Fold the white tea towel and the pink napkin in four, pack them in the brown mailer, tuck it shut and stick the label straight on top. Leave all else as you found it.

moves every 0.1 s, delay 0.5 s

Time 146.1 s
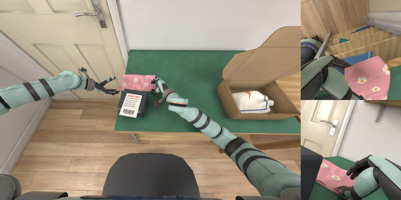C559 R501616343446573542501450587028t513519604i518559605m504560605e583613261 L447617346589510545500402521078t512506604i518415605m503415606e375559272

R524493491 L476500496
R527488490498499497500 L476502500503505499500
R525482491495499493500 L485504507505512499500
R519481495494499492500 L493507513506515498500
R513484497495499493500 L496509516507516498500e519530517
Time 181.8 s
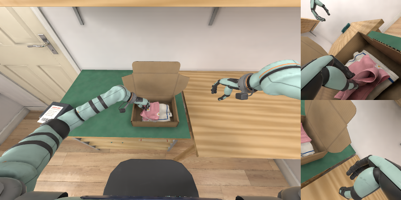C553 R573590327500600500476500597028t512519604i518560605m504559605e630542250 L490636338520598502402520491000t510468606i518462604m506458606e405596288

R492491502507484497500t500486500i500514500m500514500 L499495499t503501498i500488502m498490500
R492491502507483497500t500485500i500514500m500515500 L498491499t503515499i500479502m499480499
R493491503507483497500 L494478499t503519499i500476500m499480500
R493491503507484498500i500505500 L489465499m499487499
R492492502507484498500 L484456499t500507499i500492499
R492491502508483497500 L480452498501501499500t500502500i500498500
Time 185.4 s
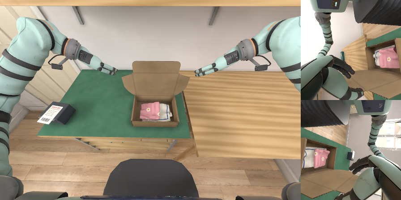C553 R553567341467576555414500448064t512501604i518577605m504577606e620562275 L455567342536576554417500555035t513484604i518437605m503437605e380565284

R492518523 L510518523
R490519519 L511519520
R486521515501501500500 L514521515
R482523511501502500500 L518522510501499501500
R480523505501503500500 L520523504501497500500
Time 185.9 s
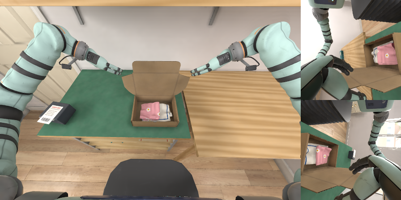C553 R552572348466577555415500448064t512501604i518577605m504577606e616565280 L457572350536576554417501555058t513496605i518425605m503425605e385569289

R481521500502505501500 L519521499501495499500
R486514497503510501500 L513514496502490499500
R492506495503515501500 L507506495503485499500
R496502494503516501500 L504502494504483499500
R496501494503517501500 L503501494504483499500
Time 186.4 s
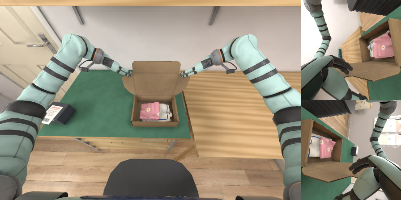C553 R545584359467577555414500449064t512501604i518577605m504577606e608572286 L464584361536576554417500555063t513499604i518423605m503423605e395575295

R496502494503517501500 L504502494503483499500
R495502494502517501500 L505503494502483499500
R494502494501517501500t503502501 L505503494501483499500m500501501e504510496
R493503494501517500500t505503501m499500500 L506503494500483500500t504497501e507511498
R490505492500517500500t506504501 L510505493500482500500t506496501m499500501
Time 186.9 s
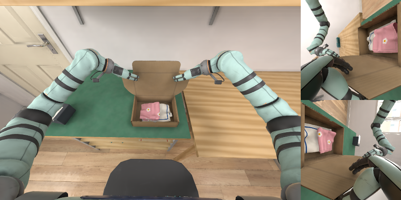C553 R539592358479574564405500468064t512501604i518577605m504577606e608580283 L470592360524574563407500536064t512499604i518423605m503422605e395582291

R486506491499517501500t508506501 L513507491500482500500t507495501
R480508490499516501500t509507502 L520507490499484499500t509494501
R474507491499514501500t509508502 L526507490498487499500t509493501
R474505495499510501500t508509501 L526506494499490500500t508492501
R478503499499506500500t507509501 L522503498500494500500t507493501
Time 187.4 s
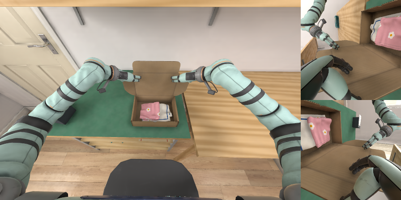C553 R537593356501571571400501500067t508498604i518577605m504577605e610582280 L472593358503571570400500505066t508502604i518423605m504424605e395587289

R487501500 L513501499t505494501
Lt503494501
Rt502505500 Lt502494501
Rt501505500 Lt501494501m500499499
Rt500505500 Lt500495500
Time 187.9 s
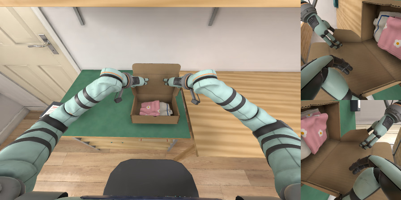C553 R527596352519572567404500527065t514500605i518577605m503577605e601588285 L482596353484572568402500478064t514500604i518423605m503423606e406593293

Lt499495500
R502498499500498500500t499504501 L498497499499502500500t498495500
R510493497501492500500 L489493498500508500500
R519488495501485500500t499504500 L480488496501515500500t498496500
R522485494501482500500t499503500 L477485494501518500500
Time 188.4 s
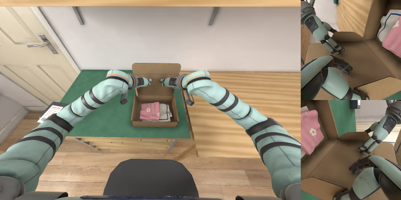C553 R524596351520572566404500529062t516502605i518577605m503577605e598589286 L485596352483572568403500476063t516498605i518423605m503423606e409593293

R521482491501483500500t498501500 L478482492500517500500
R517476484501488500500t498500500e521481487 L482476485500512500500t499500500
R511472478500494501500t499497500 L486471479499507499500t499502500
R502475480499501504500 L489476483494501498500t499504500
R495480486499507507500t500497499 L491484492489497496500e494486502
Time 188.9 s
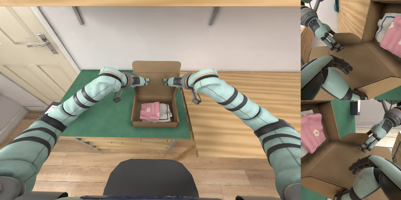C553 R528594350512572569401500517060t515505605i518577605m503577605e604585282 L481594352491571569401500488060t514496605i518423605m503422605e402590291

R492486492499511509500 L492491499486495494500e497490503
R491490496498513510500 L492495503484494494500t500501500e498490503
R490491498498514511500t500499500 L491496505484494494500e499491503
R490491498499514512500 L491496505484494494500
R490492497499514511500 L491497504484494494500
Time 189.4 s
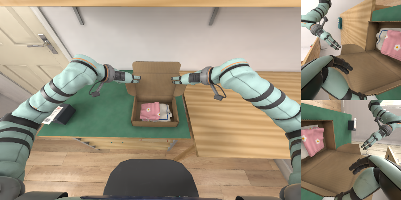C553 R534582342498571571400497501061t513504605i518577605m503577605e616575276 L473582344505573568400502506061t513496605i518423605m503422605e389579288

R490492497499514511500 L492497505485494494500
R489491498499513511500 L491497506485494494500
R490491499499513511500 L491498506484494494500
R490491498499514512500 L491498506484494494500
R490492498498514512500 L491498506485494494500
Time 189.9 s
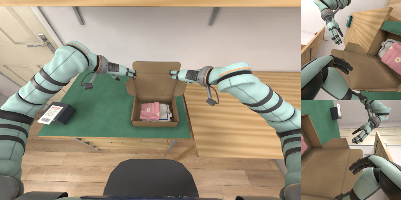C553 R530577340501573569406478525063t513502604i518577605m503577605e612579279 L468580345509589544401513493063t512498605i518423605m503422605e387574289

R490491498498514511500 L491498505485494493500
R489491497499514511500 L492498506484494493500
R490492497499514511500 L493498507484493494500
R490492498499514511500 L494498509486494495500
R490491498499514511500 L495499519490496496500
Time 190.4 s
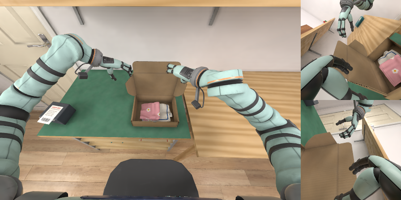C553 R524573339503575566423460549063t513502604i518577605m503577605e603586284 L464580348516597517405520476063t512498605i518423605m503422605e387570290

R491491498499513511500 L496499528495498498500
R491492498498513511500 L498499527498499499500
R491492498498514511500 L500498520
R490491498499514511500 L501498510
R490491497499514511500
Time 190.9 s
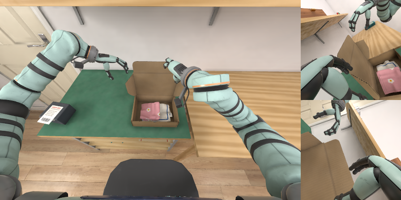C553 R519569339503578563449448568063t513502604i518577605m503577605e588592291 L460579352527596490411521459063t512498605i518423605m503422605e388567292

R490491497499514511500
R492492498499513510500
R496495499
R499498499500502501500
hold
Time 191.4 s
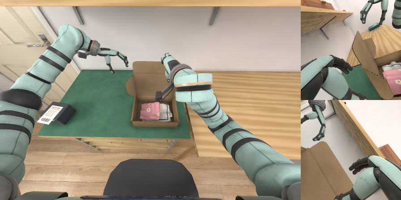C553 R513565338502581559480442579063t513502604i518577605m503577605e566598293 L459579363530594485413521456063t512498605i518423605m503422605e396565298

hold
hold
R501498501501500500500t500501500
R502500515503500500500t500505500i500495500m500495500e524489511
R503503531505501500500e539481516
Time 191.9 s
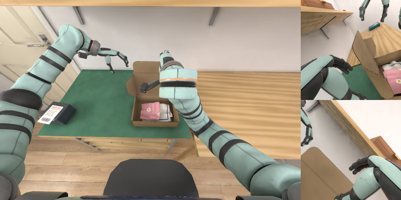C553 R510563338501582557502443582063t513502604i518577605m503577605e551600292 L459579364530594486413521456063t512498605i518423605m503422605e396566298

R504507539506501500500t500505500i500495500m500495500e543478514
R504511538508500500500i500499500m500499500e541479509
R503522531510499500500t500507500i500496500m500498500e538488501
R502531522512499500500t500502500i500499500m500499500e533496495
R502525511515499500500t500507500i500495500m500497500e525500493
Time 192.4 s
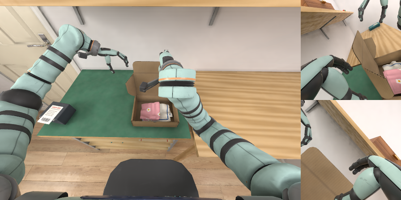C553 R510563341501581559502441581061t513503604i518576605m503576605e555598294 L459579364530594486413521456063t512498605i518423605m503422605e396566299

R501514502518499500500t500498500i500501500m500499500e518501493
R500507497519499500500i500501500e513502494
R501505495519500500500e510502495
R501505495518500499500
R500504495518500499500
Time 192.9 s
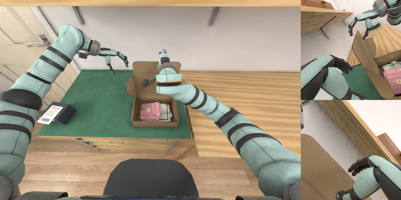C553 R510573360503570571503429570048t513510604i518570605m503571605e574591297 L459579363530594486413521456063t512498605i518423605m503422605e396566298

R500505493518500500500
R500506492518500500500i500499500
R501507493519500499500i500497500e500504497
R501510492518500499500i500495500e499505497
R500519485510500500500t500499500i500493500e498512492
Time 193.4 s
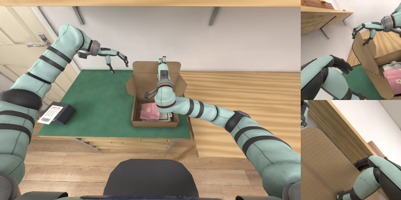C553 R511577360503541591502409541050t513509604i518571605m503570605e581592294 L459579363530594486413521456063t512498605i518423605m503422605e396566298

R500529479502500500500i499490501
R500536480492500500500i499485502
R500534483485500500500i499483502m501496500
R501522478484501500500i500485500
R501509469485501500500i500487500m501495499e503511485
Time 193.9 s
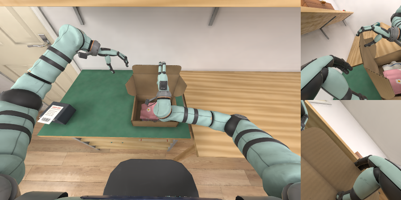C553 R510579357503508600501400508053t513509604i518577605m503571605e581596292 L459579364530594486413521456063t512498605i518423605m503422605e396566299

R501499463487500500500m500496499e503510486
R503493462488499500500m500498500e504509486
R510491476488495498500i500494499m499500500
R516490492488490497500i500497499m500501500
R519490501488487496500i500499499
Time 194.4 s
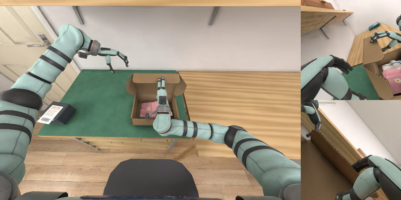C553 R510594344503522598501402522052t513508604i517572605m504573605e582605282 L459579364530594486413521456063t512498605i518423605m503422605e396565299

R520490503488487496500i500501500m500501500
R521489503488487496500i500501500e542456503
R520489503488487497500i500502500e541453499
R517490503488488497500e530480481
R515491503490489497500i500501500e514520461
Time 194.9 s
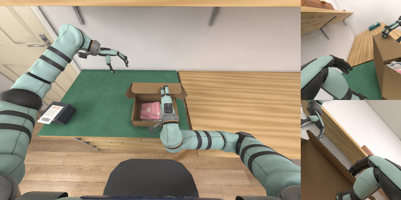C553 R513592330496544590496410543047t513508604i518564605m503570605e591604277 L459579364530594486413521456063t512498605i518423605m503422605e396566299

R518490503491488497500i499501500e514512466
R520489504490487497500e526473485
R519489505489487497500e531445495
R519490505489487496500
R519490504488487496500i500500501
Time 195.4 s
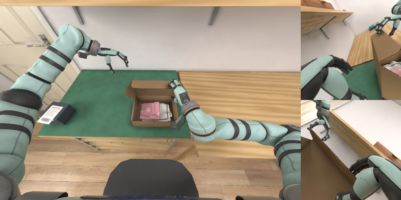C553 R523588332479564574477423560049t513508604i518568605m503570605e611586274 L459579364530594486413521456063t512498605i518423605m503422605e396566298

R519490504488486496500
R518490504488487496500
R517490504489489497500
R517491505490490497500i501500499
R517491506490490497500
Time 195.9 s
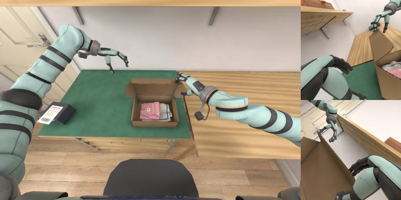C553 R532583334468579553456438565050t513508604i517570605m503570605e624571265 L459579364530594486413521456063t512498605i518423605m503422605e396566298

R515491505490489497500e498499505
R514491503490487497500
R516491503489486497500
R516491504488486497500
R514491505488486497500
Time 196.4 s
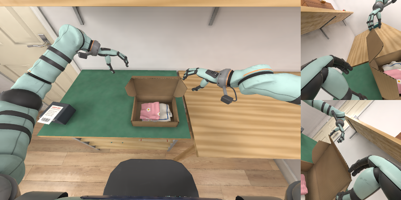C553 R542579336465589527438456564050t513507604i517570606m503570605e627540262 L459579364530594486413521456063t512498605i518423605m503422605e396566299

R509496515490489497500
R503503528
R498507536498498499500
R495510539
R494509534
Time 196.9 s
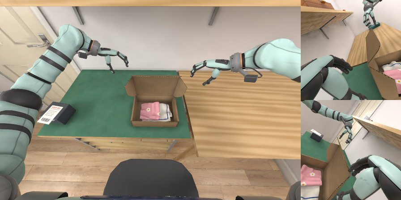C553 R551575338467594501421472555051t513507604i518571605m503570605e625541266 L459579364530594486413521456063t512498605i518423605m503422605e395566299

R495507525
R497504514
R498501505
hold
hold
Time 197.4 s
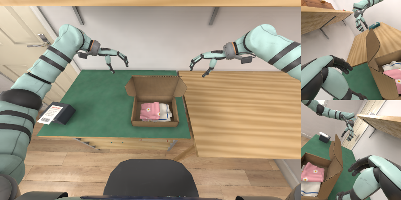C553 R553577353469594488415478548051t513507604i518571605m503570605e616548283 L459579363530594486413521456063t512498605i518423605m503422605e395566298

hold
hold
hold
R500499500
hold
